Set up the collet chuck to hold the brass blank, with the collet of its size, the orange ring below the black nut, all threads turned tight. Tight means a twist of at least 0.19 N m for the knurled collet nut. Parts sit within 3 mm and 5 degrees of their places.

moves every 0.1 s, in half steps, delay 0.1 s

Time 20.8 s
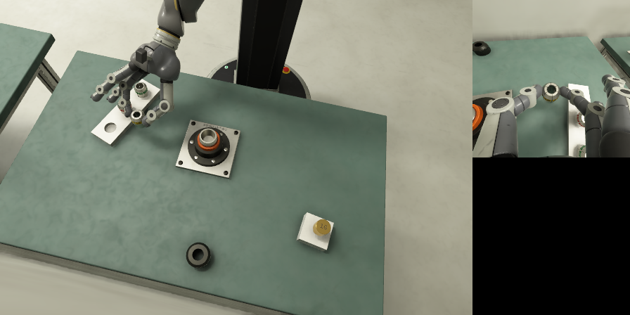C566 R456662346462559429411496545030t500472676i530601674m500525678r470598675e534537382

R608480479498478499500i500495502e548468516
R606482478498478499500r500498501e545468517
R601482481500480500500e542470520
R586486483500484500500
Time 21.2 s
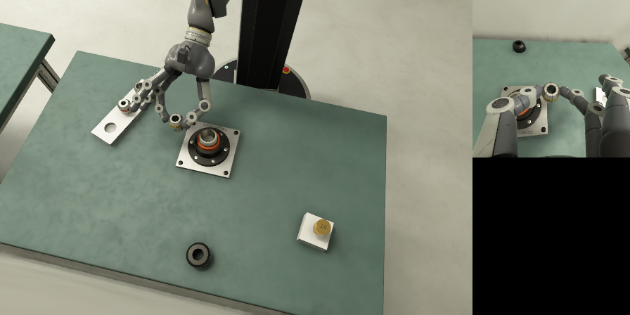C566 R481658342474559423405496530030t500472676i530596676m500525678r470598675e545530386

R566492488501488498500
R540506493501492498500
R518516497498496499500
R504512499
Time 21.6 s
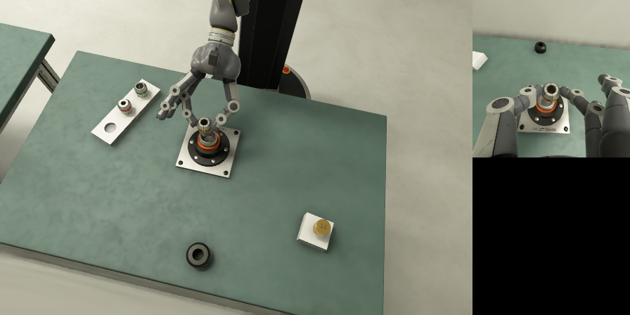C566 R496656339481559422402496521030t500472676i530595676m500525678r470596676e552527388

R500504500500498500500
R499498502
hold
R500500500
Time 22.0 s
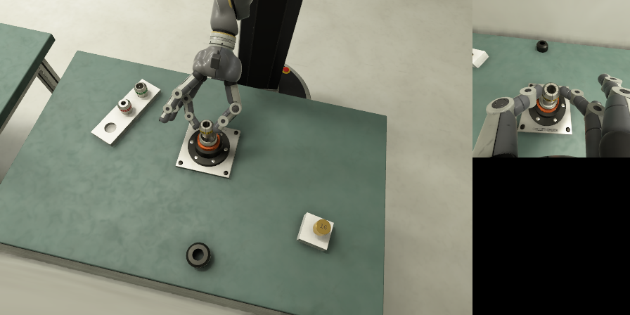C566 R496658339482559421402496519030t500472676i530595676m500525678r470596676e552529387

R502506499
R503512497
R503518497
R500520500
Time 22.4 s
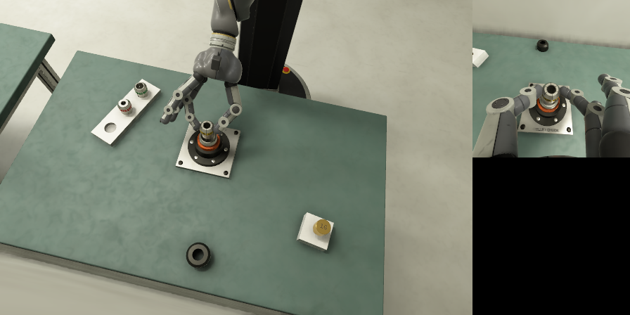C566 R497660338482559421402496519030t500472676i530595676m500525678r470596676e552530386

R498522499
R499526502
R502524501
R502518501
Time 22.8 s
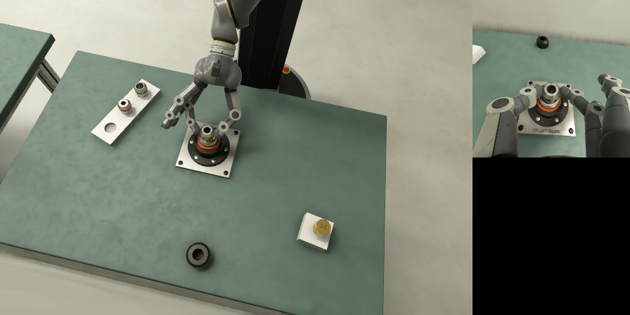C566 R497665338482559421402496519030t500472676i530595676m500525678r470596676e552536382

R500508500
R499502502
hold
hold
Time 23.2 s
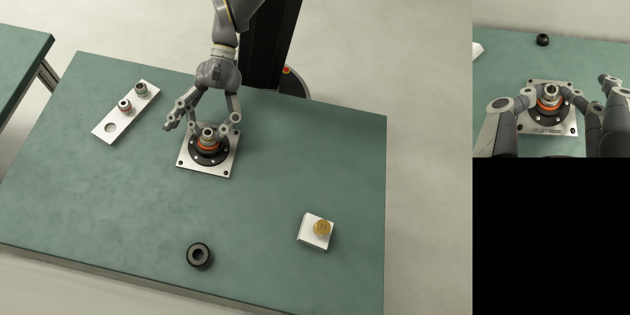C566 R497667338482559421402496519030t500472676i530595676m500525678r470596676e552538380

R500500500t500505499m500491497
Rt500500501m500499500
R500498500t500498500m500501500
R498496499t500497500m500503500
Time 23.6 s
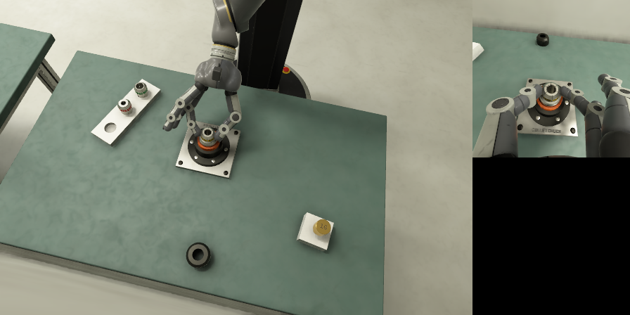C566 R497667338482559421402496519032t500471676i530595676m500526678r470596676e552538380

R499486496t500497499m500504499
R498476491t500492500i500508496m500508500r500508496
R498478472500496500500t500484500i500516491m500516500r500517490
R495486445502490501500t500484500i500517490m500516500r500517490
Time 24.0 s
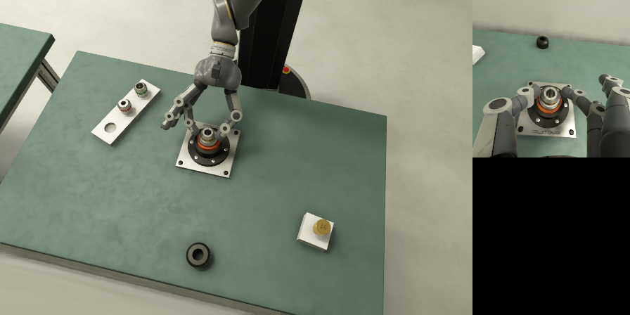C566 R496664337482559421402496519043t500465676i530599674m500532678r470600674e552535382

R491496414504486501500i500516490m500512500r500516489
R490502395504484501500i500512491r500514490e480506496
R491504385504482501500i500510492r500510492
R488504380504482501500i500508494r500507494
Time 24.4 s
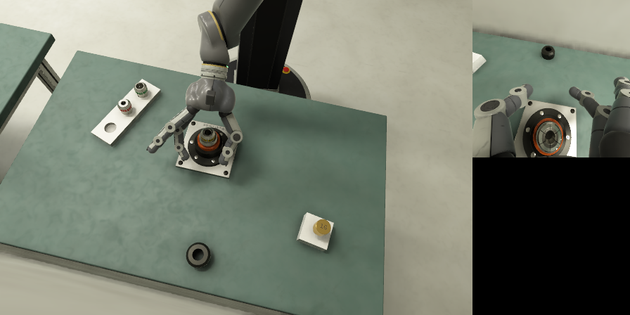C566 R495663317491560421400495508070t500452676i530618662m500546678r470620661e550535382

R488506380504482501500
R488506380504482501500
R490504383503482503500
R490506389503484503500
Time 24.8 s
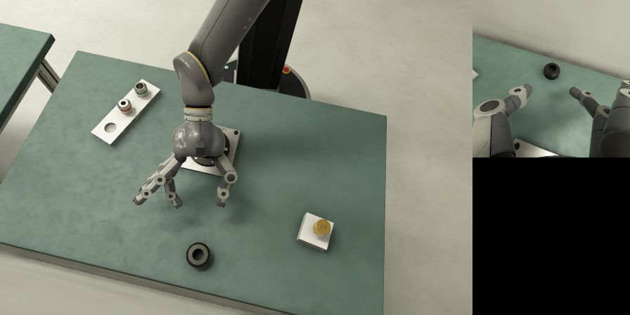C566 R493665290501562422400494494071t500452676i530625657m500546678r470624657e543542378

R492520410503486503500
R493532436501490502500
R497536466500496500500
R501532488
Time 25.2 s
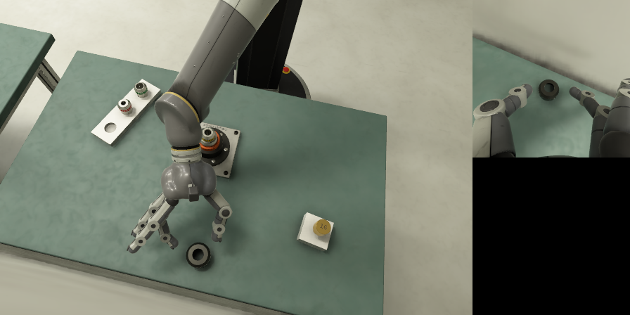C566 R491670272508564424402493484071t500452676i530624658m500546678r470624657e537554374

R502518499
R501506502
hold
hold
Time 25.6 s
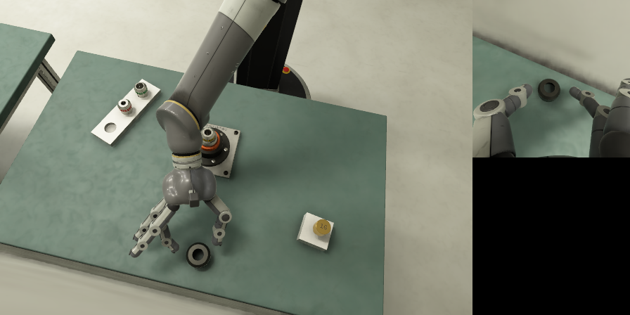C566 R491673272507564424402493484071t500452676i530624658m500546678r470624657e536558373

R500512494
R501524488
R502538484
R501542482
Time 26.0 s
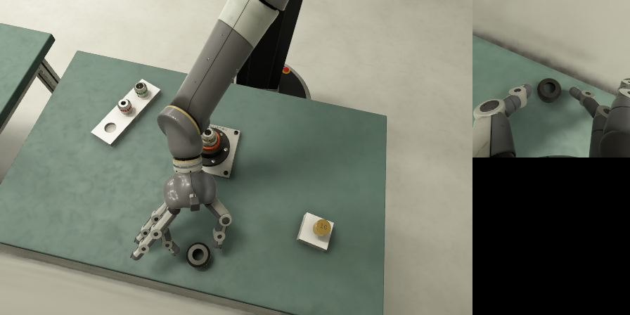C566 R492676270508564424402493484071t500452676i530624658m500546678r470624657e535561372

R502538484
R501528488
R500514494
R500504500
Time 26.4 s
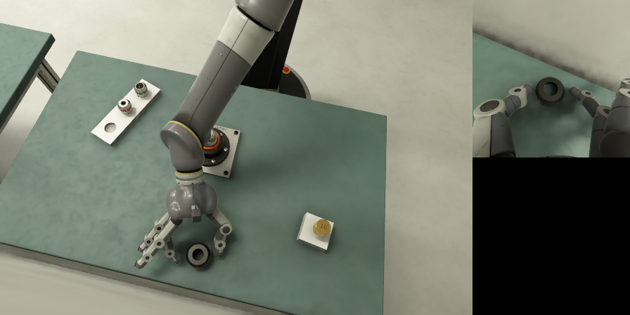C566 R492684267508564424402493484071t500452676i530624658m500546678r470624657e534569370

hold
hold
Rt500504500m500496500
Rt500512500m500488500
Rt500512500m500488500
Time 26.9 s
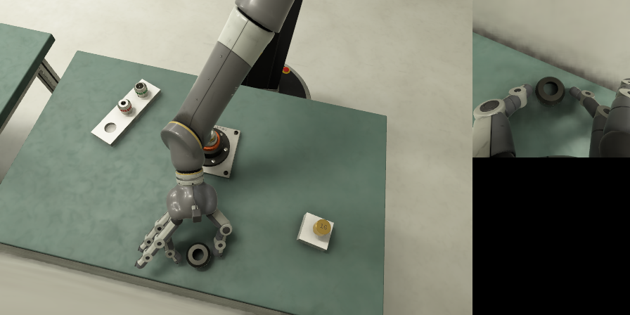C566 R492684267507564423401493484071t500452676i530624658m500546678r470624657e534569370

Rt500501500m500499500
Rt500502499i500499501m500496499r500498502
Rt500507498i500496503m500488497r500493506
Rt500513497i500492507m500480495
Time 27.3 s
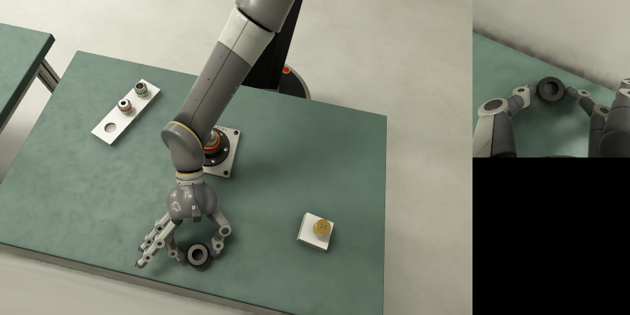C566 R492684267507564423401493484057t500458676i530624658m500538678r470624657e534569370

Ri500492506r500492506
R500496500t500515497i500492506m500480495r500492506
R499486502i500491506r500492506
R500472506i500496503r500492505
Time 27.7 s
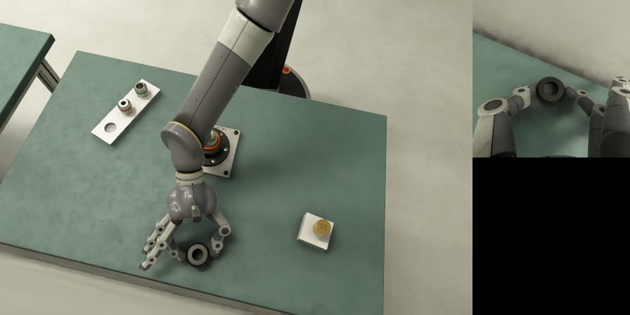C566 R492684267507564424401493484052t500460675i530613667m500536677r470615665e534569370

R502460530r500492505
R503454555r500492505
R504454582i500501499r500492505
R507454600r500492504
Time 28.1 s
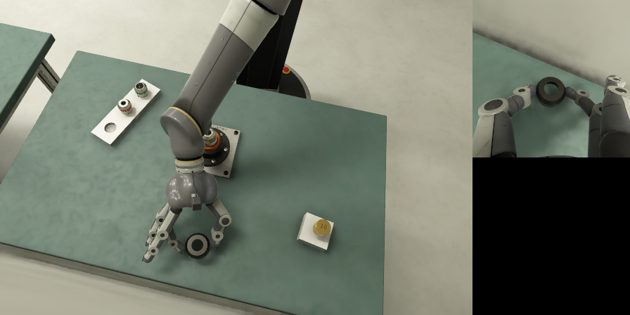C566 R492677273507564423401493485052t500460675i530608670m500536677r470606671e536560372

R507454608
R506452610i500497501
R506454610i500496502r500496501
R506454610i500495503
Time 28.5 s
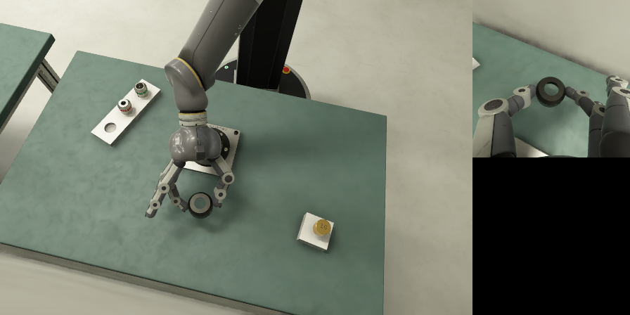C566 R493667296507564423401492485052t500460675i530607671m500536677r470598675e539543379

R508454610i500494503r500498501
R506454610
R506456604
R504464595i500497501
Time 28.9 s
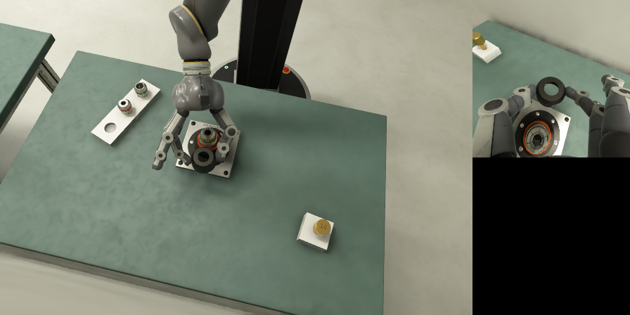C566 R495657320506564423401492485052t500460675i530599674m500536677r470595676e539528388

R503484576i500497501
R502506552
R501522527500500500500i500498501
R501528511
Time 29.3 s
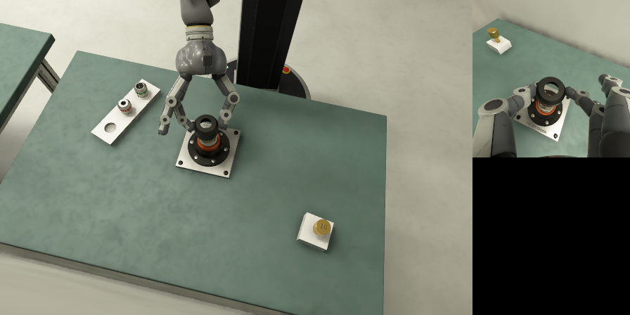C566 R496653337507564423401492485052t500460675i530596676m500536677r470595676e537521394

R501516504
R499504502
hold
hold
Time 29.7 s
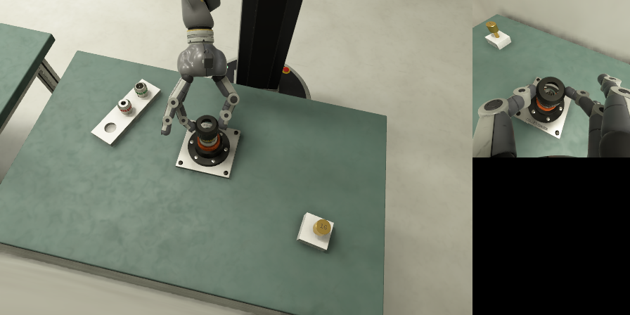C566 R496657339507564423401492485052t500460675i530595676m500536677r470595676e535524391

R500506500
R500514500
R500524500
R502530501498500499500
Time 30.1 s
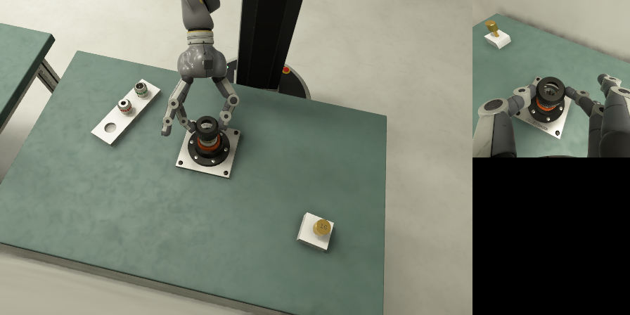C566 R496659338507564423401492485052t500460675i530595676m500536677r470595676e535526390

R502528501
R500522500
R500516500
R499510502
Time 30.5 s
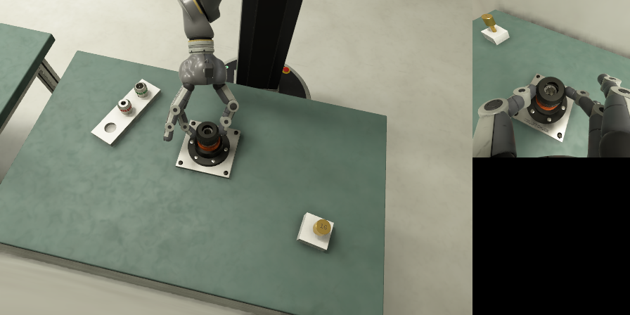C566 R496665338507563423401493485052t500460675i530595676m500536677r470595676e533533386

R499506502
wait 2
Rt500507499m500490498
R499500498t500499500m500499500
Rt500498500m500501500
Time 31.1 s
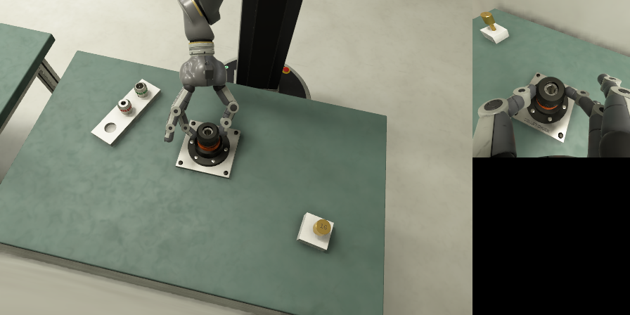C566 R496666339507563423401493485053t500460675i530595676m500536677r470595676e533533385

R501496498t500498500m500503500
R501484498t500497500m500503500
R503470497t500498500
R516452488500496500500t500498500
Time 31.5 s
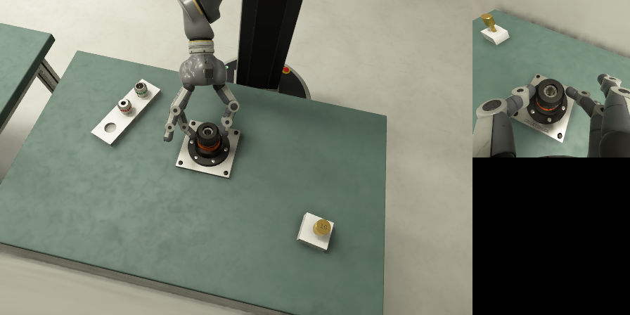C566 R496664338507563423401492485059t500457675i530595676m500539678r470595676e533532386

R532446474499492498500t500499500i500510495m500502500r500510495
R557464454499488498500i500517491m500502500r500517491
R577488435499484498500i500520488m500502500r500519488
R588502423499482498500i500516489r500516489
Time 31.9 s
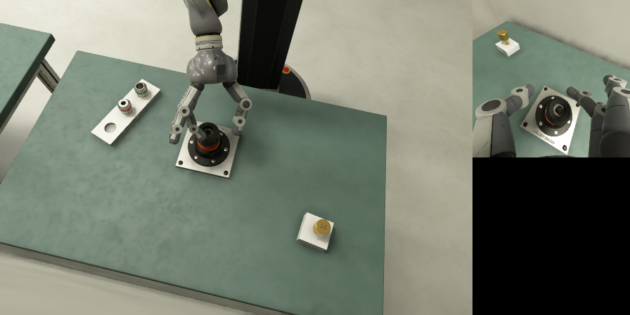C566 R506655331513562423403494478061t500456675i530607670m500541678r470607670e539523392

R593508421497480497500i500513490r500514490
R595508421497480495500i500510492r500509493
R595508421497480495500r500506495
R595508421497480497500
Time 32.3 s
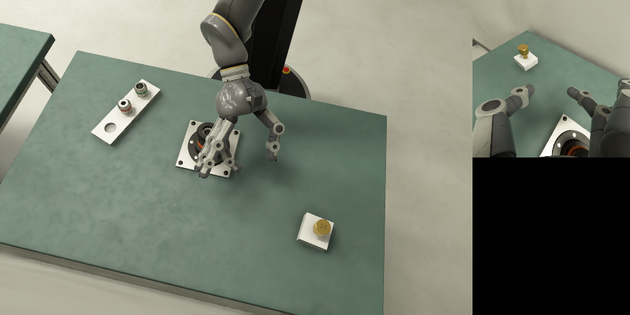C566 R526656313526561425407496464062t500456675i530623659m500541678r470622659e547526388

R593508421499480498500
R593508421499482498500i500501499
R591508422497482497500
R579508433499484498500
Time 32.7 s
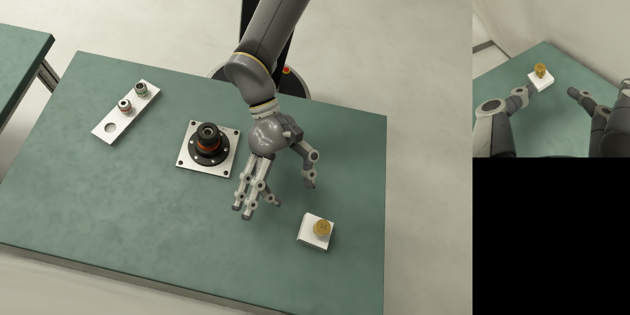C566 R550658293540558429414498449062t500456675i530624657m500541678r470624657e555534383

R563508447499488498500
R538514467499492498500
R516520486
R504514495
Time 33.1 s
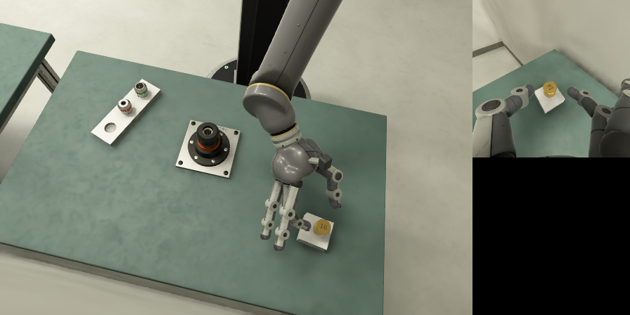C566 R560661285546558432418499443062t500456675i530625657m500541678r470624657e557539380

hold
R499500502
hold
R500502500500498500500t500504501m500497501
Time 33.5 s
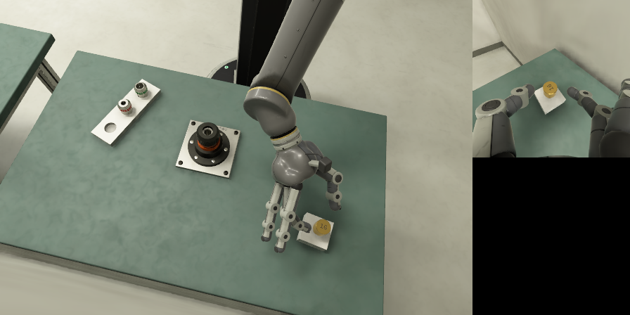C566 R560662285546557432418499443062t500456675i530625657m500541678r470624657e557541379

R503508497m500496501
R505520491500500500500t500505500m500495500
R508532486t500501500m500499500
R511536482t500505499i500498501m500494499r500499501
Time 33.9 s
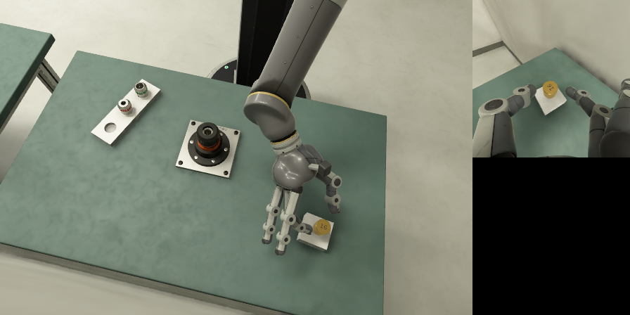C566 R561665284546557432418499443054t500460676i530625657m500537678r470624657e557543378

R511532484t500503500i500499500m500498500r500501500
R507522490t500505499i500499501m500493499r500499501
R504512495t500500501i500502499m500500501r500500499
Rt500500501m500501500
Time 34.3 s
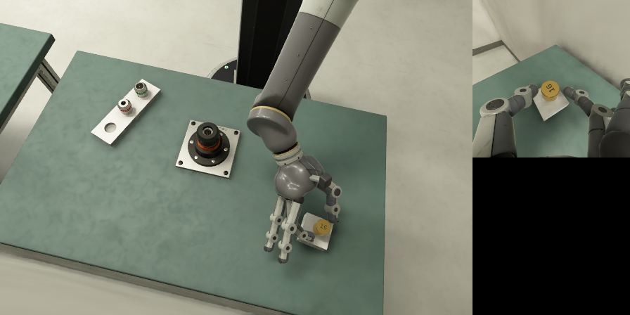C566 R563672281546557433418499443046t500463675i530624657m500533678r470623658e558549375

Rt500499500r500504496
Rr500503497
Rt500505500m500496500r500505496
Rt500512500m500488500
Rt500512500
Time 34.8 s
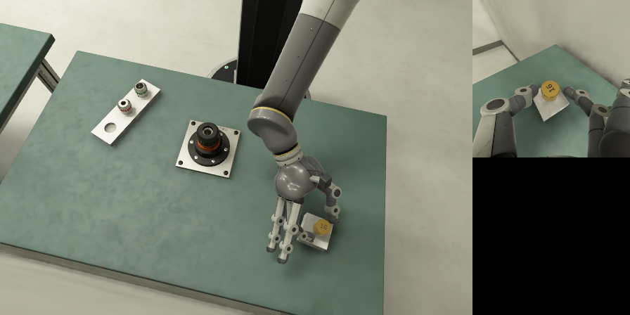C566 R563672280546557432418499443045t500464676i530625657m500533678r470621661e558550375

Rt500502500m500498500
Rt500504498i500498502m500494497r500500499
Rt500509496i500494505m500484494r500496503
R500498500t500514495i500491508m500479492r500493506
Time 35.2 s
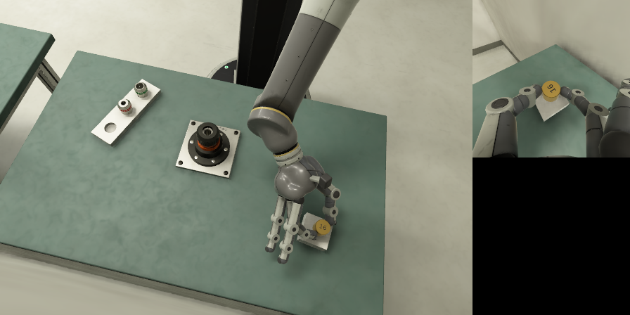C566 R563672281546557432418499443031t500471676i530624658m500526677r470621660e558550375

R500486500i500492507r500493505
R500468500t500515495i500492506m500480493r500494504
R497448503i500492506r500495503
R491434508500502500500i500494504m500480493r500492505
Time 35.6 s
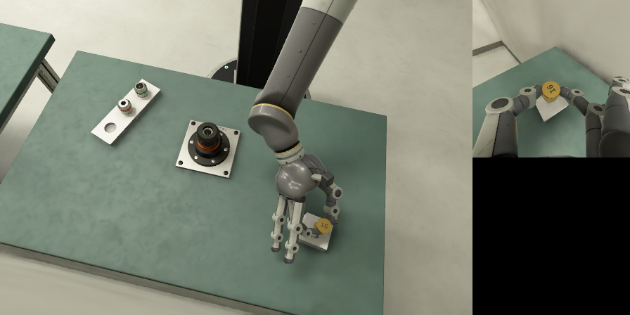C566 R563668281546557432418499443029t500472675i530612667m500524677r470611668e558548376

R473444523500506500500t500514496i500498501r500492505
R453460541500508500500r500492505
R434468558500512500500
R422468569500514500500
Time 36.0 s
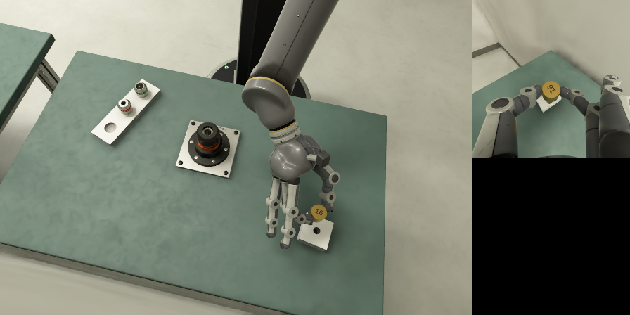C566 R555657287542558430415498447029t500472675i530604673m500524677r470603673e557537382

R416470574501516498500
R414470575501516498500
R412470575500516500500
R412470575500516500500
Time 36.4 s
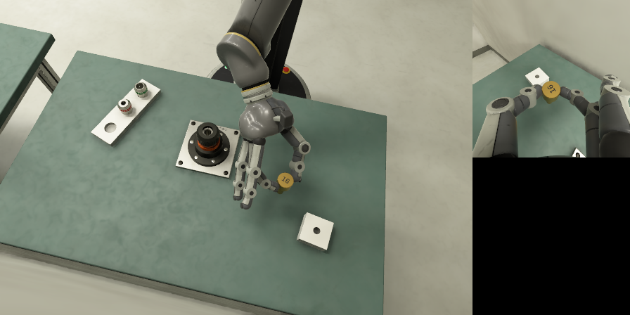C566 R537650303533558425409499459029t500472675i530603673m500524677r470601674e551526388

R414470575500516500500
R414470575500516500500
R414470575500516500500
R414470575501516498500
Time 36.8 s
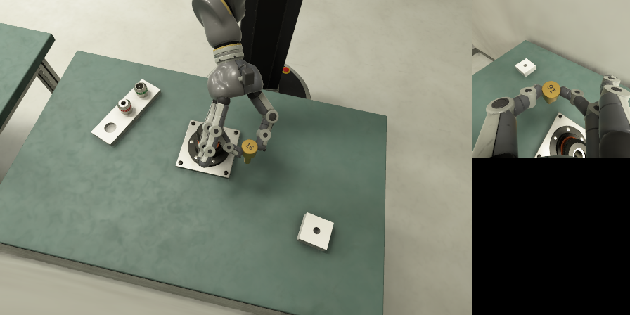C566 R517644320523557421404498471029t500472675i530603673m500524677r470601674e544518396

R417472572500516500500
R423476565500514500500
R441494552500512500500
R457514535500508500500
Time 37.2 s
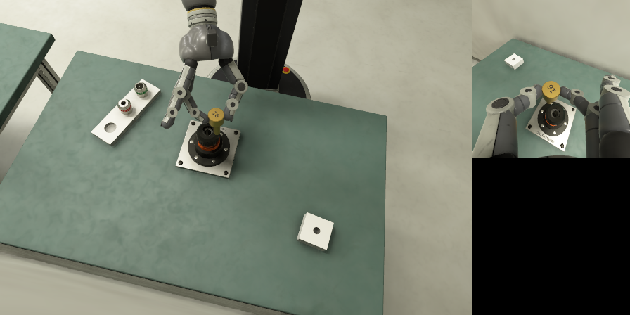C566 R500638335514557419402498482029t500472675i530603673m500524677r470601674e537512403

R478528519
R492528506500502500500
R499516502
hold
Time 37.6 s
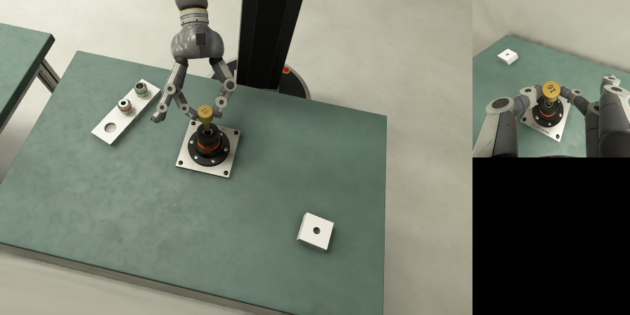C566 R496644339512557419401499485029t500472675i530603673m500524677r470601674e532516400

hold
R500508500502500501500
R500518500504500501500
R502524499504500501500
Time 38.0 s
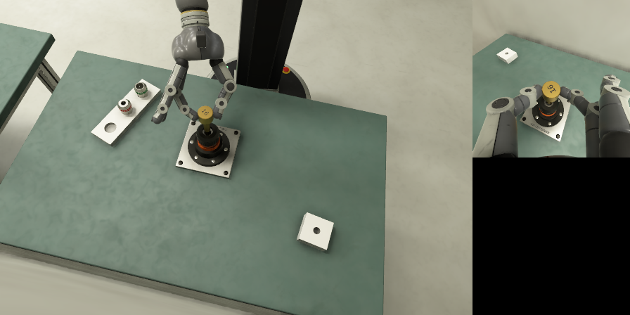C566 R496645339511558419401498485029t500472675i530603673m500524677r470601674e532517399

R502524501
R500526500
R498530501
R500532500
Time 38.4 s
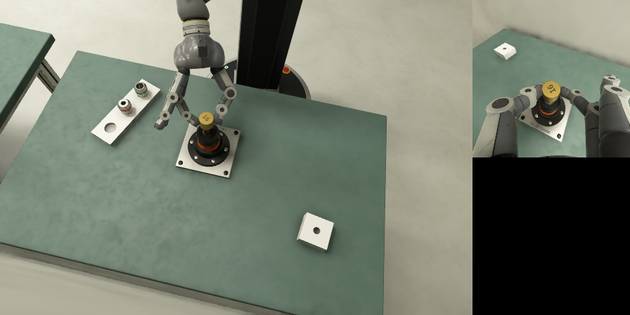C566 R496652338511559420401498485029t500472675i530603673m500524677r470601674e531522394

R502532501
R501530502
R499522502
R499510502
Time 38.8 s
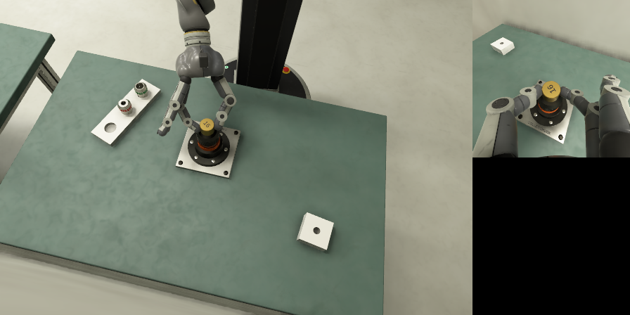C566 R496659338511559420401498485029t500472675i530603673m500524677r470601674e529527390

R499502502
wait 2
Rt500510497i500503498m500487496r500499500
R500500500t500502499i500501500m500497499r500499500
R500498500t500499500m500501500r500501500
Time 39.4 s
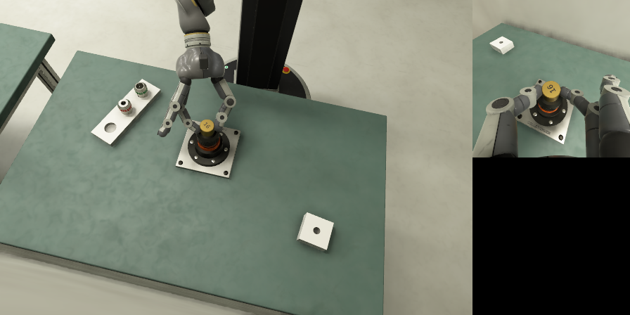C566 R496659338511559420401498485029t500472675i530603674m500525677r470600674e529528390

R500498500502498501500t500498500m500502500r500501500
R499498498504488501500t500497500m500503500
R497496497510474503500t500495500i500502499m500505500r500502498
R495496496515458504500t500486500i500512492m500514500r500511493
